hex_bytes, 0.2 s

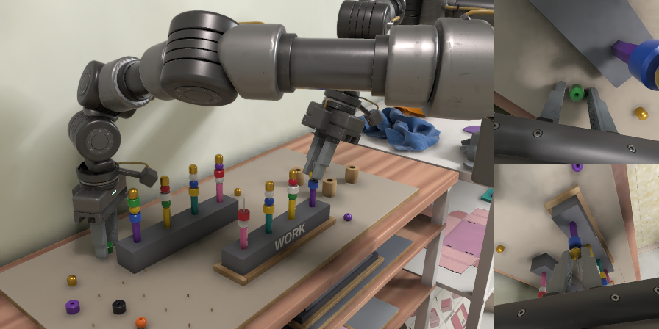R 126 394 899, -35 91 -24, 55 -1 -83, 15. L -248 495 800, 0 100 0, -19 0 -98, 32. Base. Camera 521, 0 39 92, 100 0 0

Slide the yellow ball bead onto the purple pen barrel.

80A7FF81E800800800E94800800800800800800B5B800800800
